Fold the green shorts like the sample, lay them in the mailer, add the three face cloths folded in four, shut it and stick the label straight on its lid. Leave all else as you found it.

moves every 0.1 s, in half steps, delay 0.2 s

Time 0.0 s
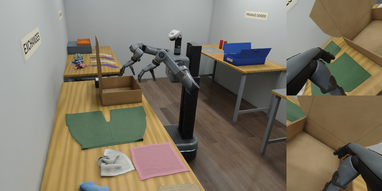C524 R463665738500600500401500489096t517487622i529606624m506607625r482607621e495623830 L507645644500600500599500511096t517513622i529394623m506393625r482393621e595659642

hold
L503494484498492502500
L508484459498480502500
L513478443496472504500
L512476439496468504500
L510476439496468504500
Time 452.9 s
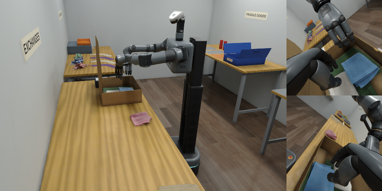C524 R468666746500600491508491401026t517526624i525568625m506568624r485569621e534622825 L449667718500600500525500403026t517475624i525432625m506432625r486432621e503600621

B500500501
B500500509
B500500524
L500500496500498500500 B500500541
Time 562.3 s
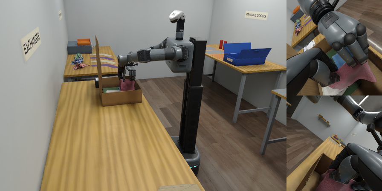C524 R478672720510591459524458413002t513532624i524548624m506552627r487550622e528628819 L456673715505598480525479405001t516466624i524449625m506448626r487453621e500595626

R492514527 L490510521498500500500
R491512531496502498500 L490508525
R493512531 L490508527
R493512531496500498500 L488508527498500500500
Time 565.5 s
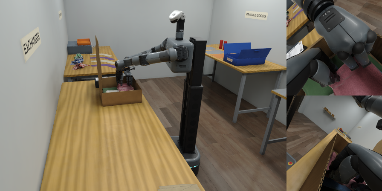C524 R469695753508595469525469408002t513532624i524548624m506551627r487550622e532629821 L447696748508595470524469408001t516467624i524449625m506448626r487453621e503614676

R500504504
hold
hold
hold
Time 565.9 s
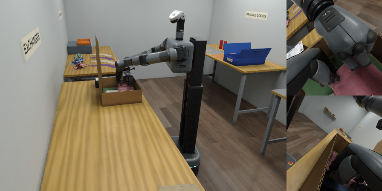C524 R469695753508595470525469408002t513532624i524548624m506551627r487550622e532629821 L447696748508595470524469408001t516467624i524449625m506448626r487453621e503614676

hold
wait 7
R500506504t508537484m500486492 L496500498
R501508506t507528490i499489495m500493495r500503499 L496502500t504472488i499513494m500507495r500495501
R501508506t505509497i501506500m500509499r499510500 L498504500t502492497i500495500m500493499r499490500
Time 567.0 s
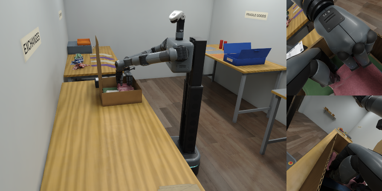C524 R469695753507595470525469408002t513531624i524548624m506551627r487550622e532629821 L447696748508595470524469408001t516467624i524449625m506448626r487453621e503614676

R501508506t504495500i502516502m500514499r499513500 L498504500t501507499i501486500m500490498r498479502
R501510506t504493500i502518500m500513499r499516500 L498504500t501510500i502484500m500487499r499485500
R498508504t503491500i501515498m500511498r499509499 L498504502t500511500i501487498m500488499r499490499
R498504502t501495500i501507499m500505499 Li501494499m500493500
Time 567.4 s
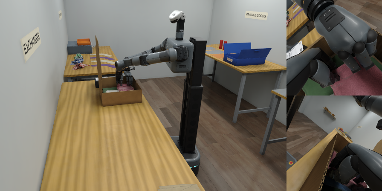C524 R469696754508595470525469408014t516531623i525560626m506562626r486561622e532630820 L447696748508595470524469408013t517469623i525439625m506439624r486437622e504615677

Rt500499500i500501500m500501500 L500500502t500501500i500499500m500499500
R500500502 L500500502t500499500i500502500
Lt500497500i500499500m500499500r500502500
R498500502i500499500 L500500502t500493499i500501500m500500499r500504500
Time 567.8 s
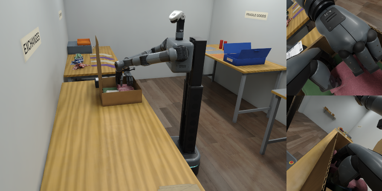C524 R469697754508595470524469408028t517525623i526569625m506569625r486568621e532630820 L446697749508595470524469408029t517476623i526430625m506431624r486432621e504615679

Lt500491499i500503500m500501500
Lt500492498i500504499
Lm500502500r500501500
Lt500499500i500501500r500502500
